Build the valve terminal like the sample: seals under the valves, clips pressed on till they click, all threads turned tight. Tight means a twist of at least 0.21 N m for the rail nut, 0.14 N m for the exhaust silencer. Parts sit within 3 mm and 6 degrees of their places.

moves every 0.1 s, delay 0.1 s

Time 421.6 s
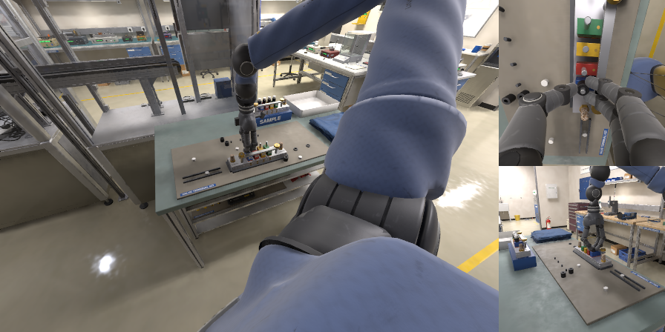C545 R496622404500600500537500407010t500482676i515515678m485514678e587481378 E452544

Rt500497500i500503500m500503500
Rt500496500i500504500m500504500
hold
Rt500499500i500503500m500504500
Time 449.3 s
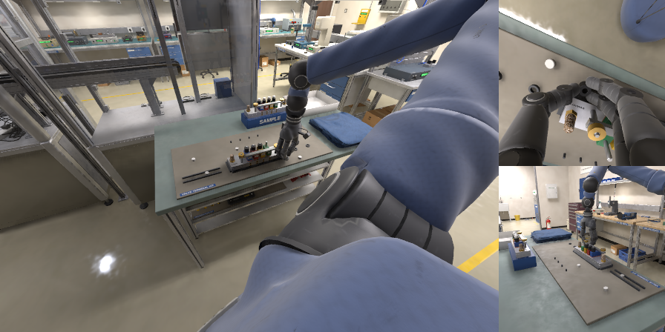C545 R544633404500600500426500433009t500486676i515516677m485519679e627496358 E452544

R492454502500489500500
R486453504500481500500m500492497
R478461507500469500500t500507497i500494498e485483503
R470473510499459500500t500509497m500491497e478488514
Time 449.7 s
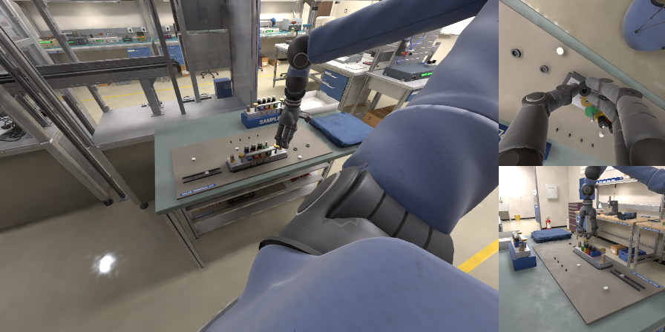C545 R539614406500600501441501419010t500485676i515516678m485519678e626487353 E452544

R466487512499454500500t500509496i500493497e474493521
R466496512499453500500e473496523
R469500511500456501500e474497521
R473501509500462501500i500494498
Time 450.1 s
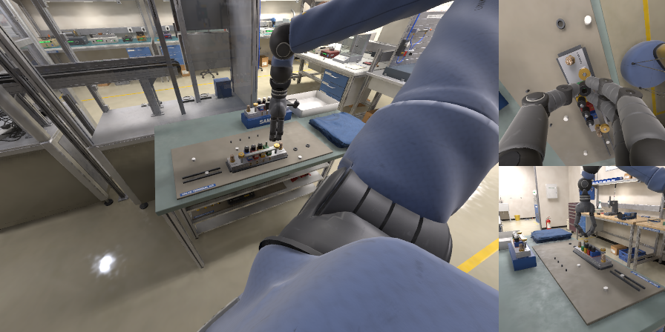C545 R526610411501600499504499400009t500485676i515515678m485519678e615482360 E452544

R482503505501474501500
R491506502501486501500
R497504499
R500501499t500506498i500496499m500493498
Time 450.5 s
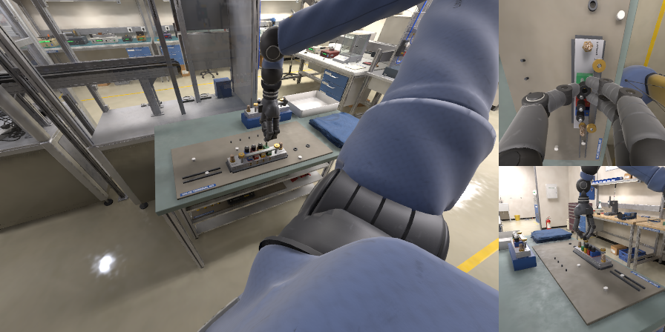C545 R519613414500600500537500407009t500485676i515516678m485519678e607481366 E452544

hold
Ri500496498
hold
hold
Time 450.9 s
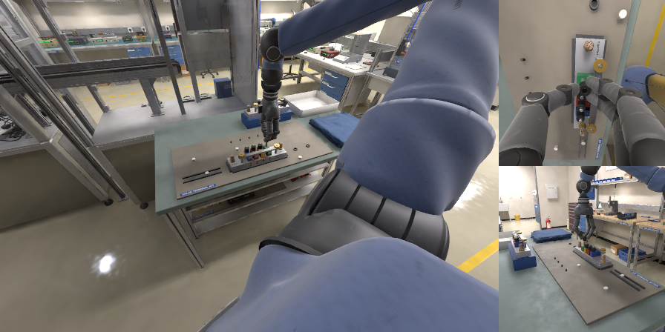C545 R519613414500600500536500407010t500485676i515516678m485519679e607482366 E452544

hold
hold
R499501499500499500500
R499504499
R499506499
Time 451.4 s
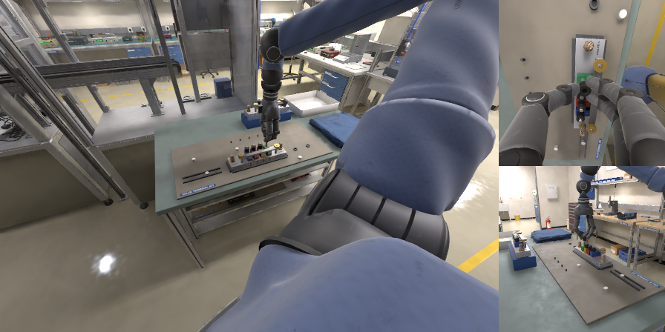C545 R519613414500600500537500407010t500485676i515516677m485519679e607482366 E452544

R500505499
hold
Rt500507497i500495498m500492497
Rt500508497i500494499m500491497
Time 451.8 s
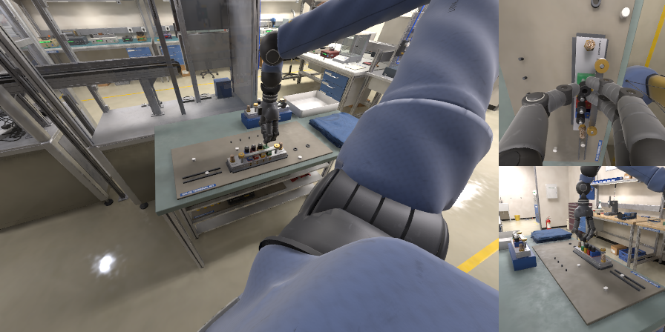C545 R519615414500600500537500407009t500485676i515516677m485519679e607483368 E452544

Rt500509496i500494498
hold
hold
Rt500508497
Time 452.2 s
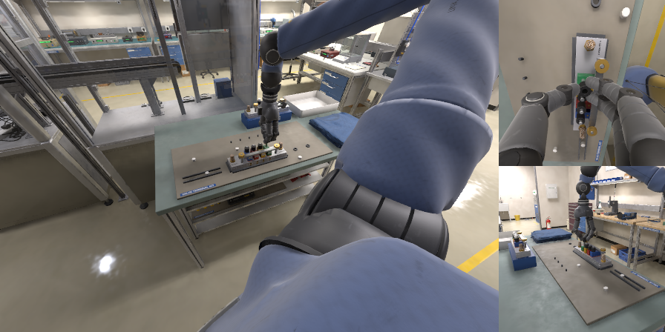C545 R519615414500600500537500407009t500486676i515515677m485519678e607483368 E452544

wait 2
R500499498
R501497498
R501497499
R501496500t500507498i500495499m500492498
Rt500506498i500496499m500494498
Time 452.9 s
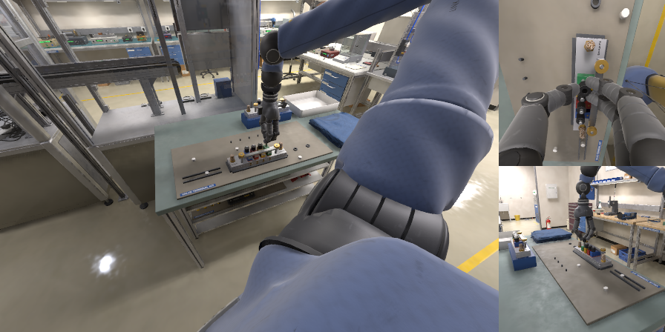C545 R519615414500600500537500407009t500485676i515515677m485519678e607483367 E452544

hold
hold
R500499498
R500501499
R500502499
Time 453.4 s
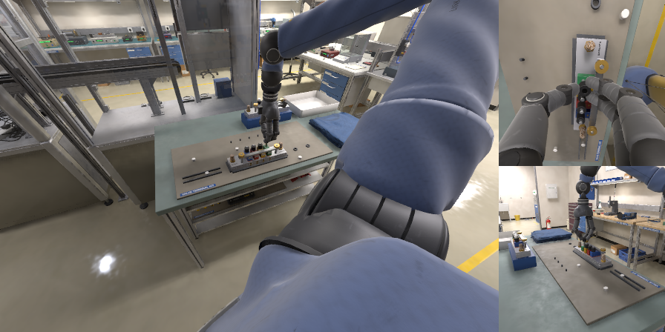C545 R519614414500600500537500407010t500485676i515516677m485519679e607483367 E452544

R500502499
R500501498
hold
hold
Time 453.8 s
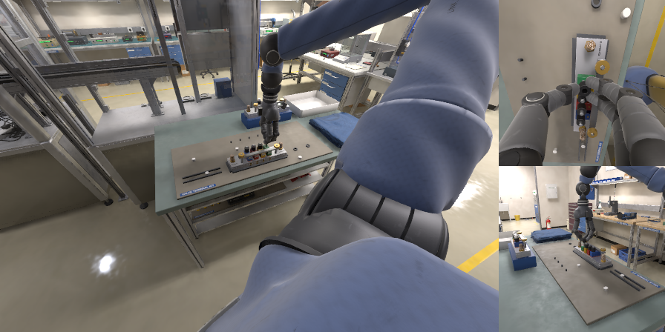C545 R519616414500600500537500407010t500485676i515516677m485519679e607483367 E452544

hold
R500502499
R500507499
R500511498
R500512498
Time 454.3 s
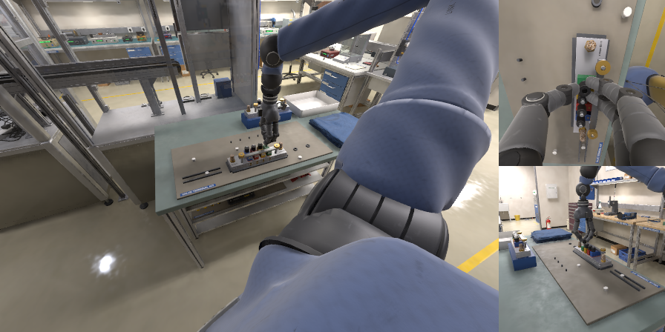C545 R519617414500600500537500407010t500485676i515516677m485519679e607484368 E452544

R500509498
R500506498t500507497m500493498
Rt500509496i500495498m500492497
Rt500507497m500493498
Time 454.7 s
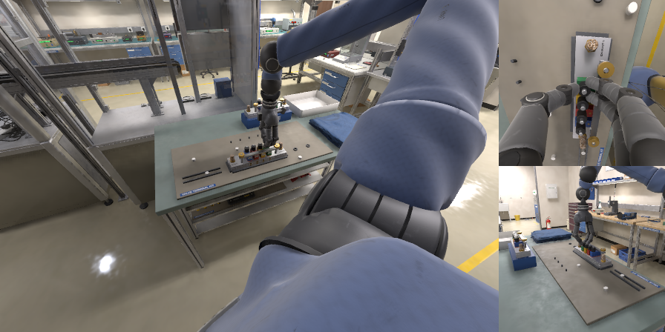C545 R519622414500600500537500407010t500485676i515515677m485519678e607487370 E452544

Rt500509497
Rt500510496i500494498m500492497
Rt500507497i500496499m500494498
Rt500502499i500499499m500498499
Rt500499500i500501500m500501500
Rt500498500i500502500m500502500
Rt500497500i500504500m500504500
Rt500496500i500504500m500504500
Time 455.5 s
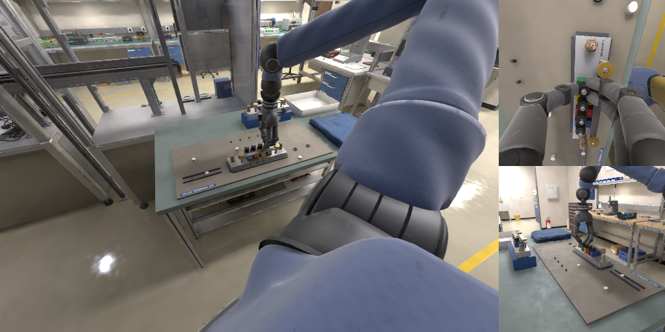C545 R519622414500600500537500407013t500483676i515517677m485520678e607487370 E452544

hold
Rt500496500m500500501
Rm500499500
hold
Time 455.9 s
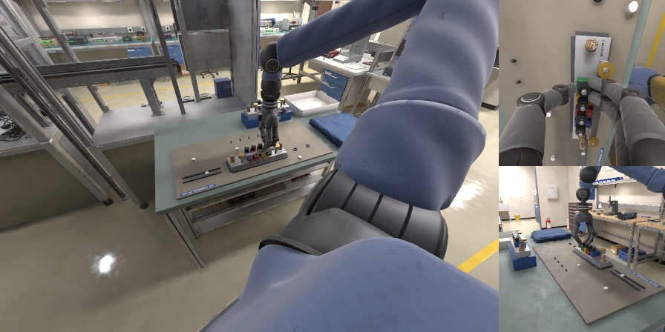C545 R519622414500600500537500407020t500478677i515520677m485522679e607487370 E452544

hold
Ri500501501
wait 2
R500495499
R500490499
R500482498
R500478498
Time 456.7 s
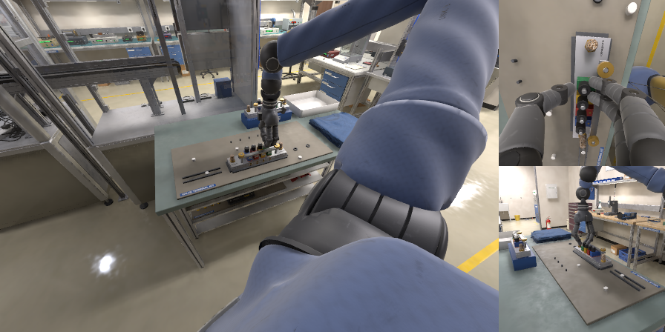C545 R519621414500600500537500407022t500477676i515521678m485522678e607486370 E452544

R500480498
R499486499
hold
R500497499
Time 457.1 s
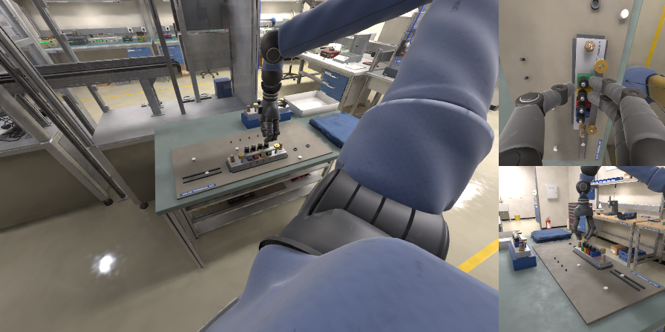C545 R519613414500600500537500407022t500477676i515521678m485522678e607482367 E452544

hold
hold
Rt500499500i500501500
Rt500490504i500510503m500510503
Rt500471507i500530506m500532506
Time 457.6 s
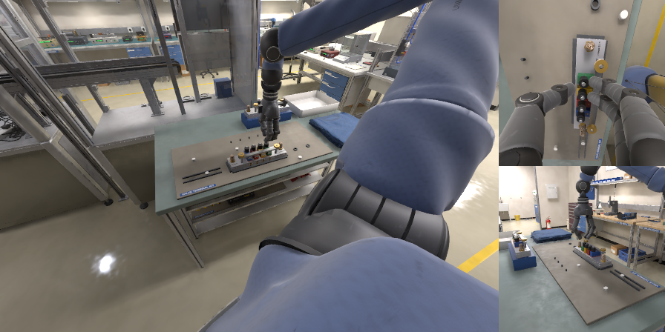C545 R519613414500600500537500407022t500477676i515521678m485522678e607482366 E452544

Rt500446503i500554503m500552503
Rt500443496i500556497m500552497
Rt500461494i500538495m500537495
Rt500481495i500520495m500522495
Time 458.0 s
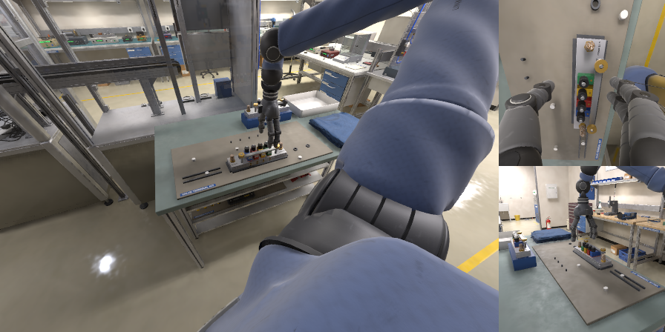C545 R519613414500600500537500407120t500427682i515570683m485569683e607482366 E452544

Rt500493497i500508497
Rt500497499
Rt500503499i500497499m500497499
R500495498t500512500i500489500m500489500
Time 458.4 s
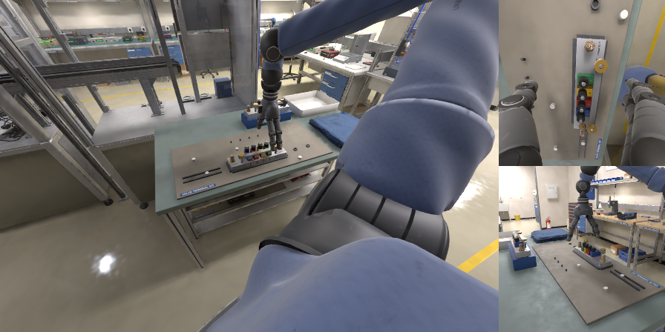C545 R519613414500600500537500407152t500408677i515590678m485590678e607482366 E452544

R499490498t500512500i500488500m500489500
R494483496500497500500t500511500i500489500m500489500
R487480492500493500500t500507500i500489500m500490500
R478488487500489500500t500506500i500489500m500490500
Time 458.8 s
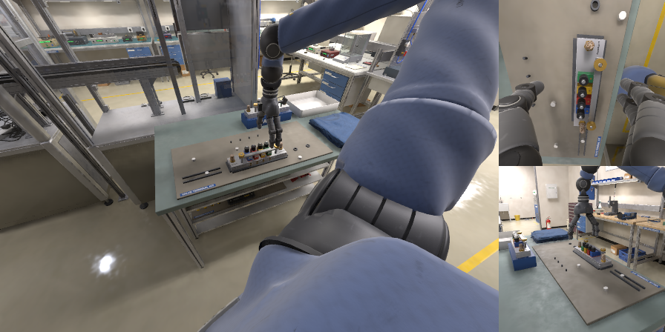C545 R518610414500600500539500408133t500421677i515577678m485577679e607480365 E452544

R471497484500487500500t500505500i500489500m500490500
R469503483500485500500t500506500i500489500m500489500
R469503483500485500500t500507500i500489500m500489500
R469503482500485501500t500508500i500489500m500489500
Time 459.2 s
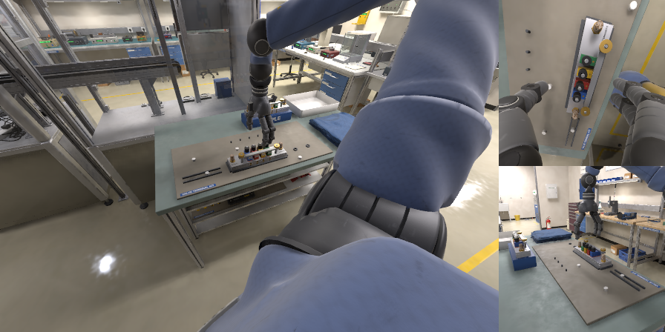C545 R507608408500600500555500416113t500429677i515563678m485565679e599476368 E452544

R468503482500484501500t500508500i500489500m500489500
R469503482500484501500t500509500i500489498m500489500
R469503482499485501500t500509500i500488493m500489495
R469503482499485501500t500509499i500488487m500488489
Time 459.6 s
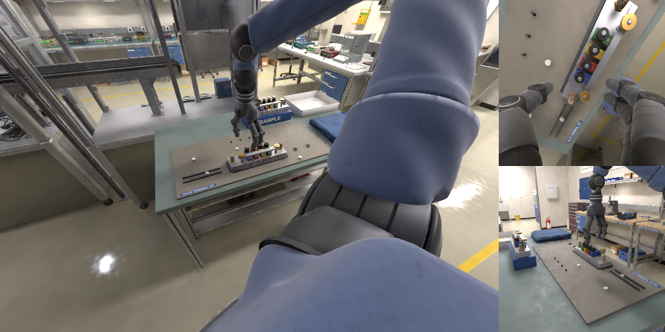C545 R494610401501600501573500431090t500439677i515550678m485551679e587472372 E452544

R468504482500485501500t500509499i500488484m500488483
R469503482500485501500t500509498i500489489m500489487
R469503482500485501500t500512490i500490494m500489492
R469503482500484501500t500512486i500490499m500489498
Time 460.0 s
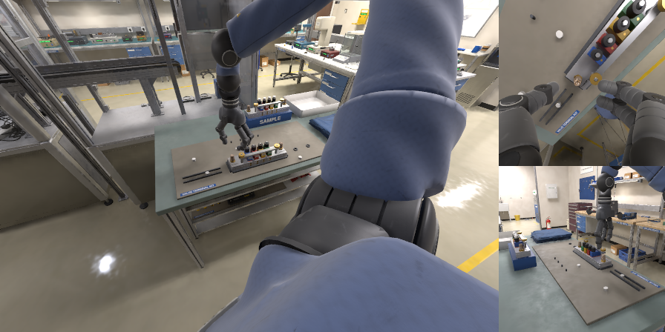C545 R481612394501600500586500449062t500450676i515533662m485535663e573469376 E452544

R468504482500484501500t500512485i500494499m500490499e472503511
R469503482499485501500t500510491i500495500m500495500e477512515
R469504483499485501500t500508496i500496500m500496500e476512514
R470507483500485501500t500506499m500497500e477517517
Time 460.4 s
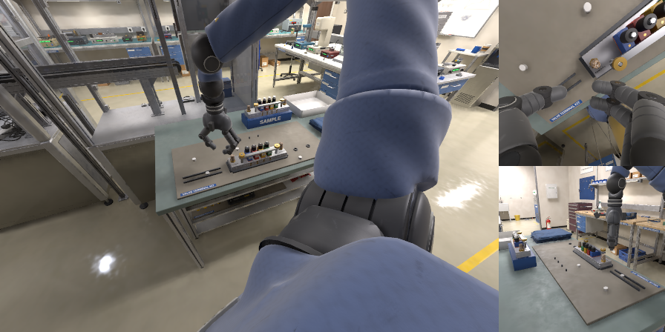C545 R468614387501600500595500470036t500466660i515525660m485524660e559468379 E452544

R471511483500486501500t500505500e476520519
R475517485500488501500t500506500e480529523
R479523487500490501500t500503499i500499499m500499499e479528521
R486527491500493501500t500505498i500496498m500496498e480523516
